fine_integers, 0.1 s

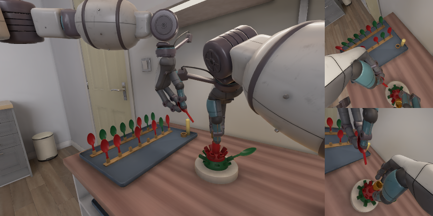R 783 51 130, 0 1 -100, 91 42 0, 39, tips 21 28 153, 34 88 154, 9 87 154. L 773 178 205, 9 -51 -86, -3 -86 51, 0, tips 21 -50 153, 33 -62 154, 9 -64 154. Base. Camera 348 -147 323, 70 68 -23, 68 -73 -7
78315,5113,12968,-16949,-26388,-67,3876,2089,2828,15330,3409,8762,15439,854,8726,15448,77327,17823,20508,26051,-31,1201,0,2123,-4967,15289,3324,-6155,15426,937,-6448,15419,0,0,0

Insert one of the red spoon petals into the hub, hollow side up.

78316,5117,12980,-16968,-26385,-60,3567,2089,3128,15329,3409,8662,15438,954,8526,15448,77325,17823,20516,26049,-32,1203,24,2521,-6732,14672,3073,-5050,15033,839,-5744,15074,1,2,0
